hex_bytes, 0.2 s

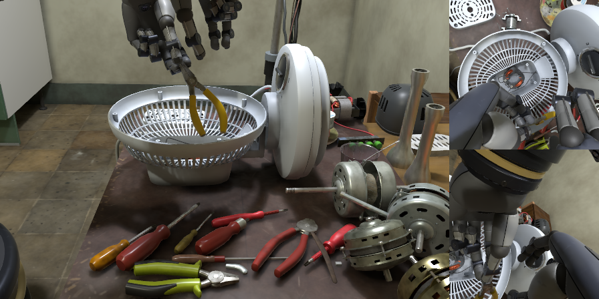R -18 150 636, 26 96 -11, 47 -3 88, 44, tips 16 16 125, 24 74 125, 6 76 125, -10 40 67, -21 39 59. L -63 174 640, 42 51 -75, -1 -82 -57, 0, tips 10 -41 123, 23 -53 125, 6 -55 125, -10 -43 56, -22 -42 51. Camera 396, 1 45 89, 100 -2 0

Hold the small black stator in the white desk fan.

7E97978507B795D8D0BA17F48498008007F78008007B6800800800800800800800800800800800800800FFF8117FB7FF8008008007FF8147F2800800800800800800
